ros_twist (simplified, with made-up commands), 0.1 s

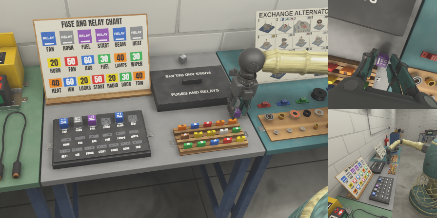R 626 -360 843, 0 -1 -100, -47 -88 1, 36. Base. Camera 109 450 1747, 53 -46 -71, -60 -79 6

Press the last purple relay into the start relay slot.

twist: {linear: {x: 0.003, y: 0.007, z: -0.020}, angular: {x: 0.00, y: 0.00, z: 0.00}}
gripper: {position: 0.036}
cmd_vel: {linear: {x: 0.000, y: 0.000}, angular: {z: 0.00}}
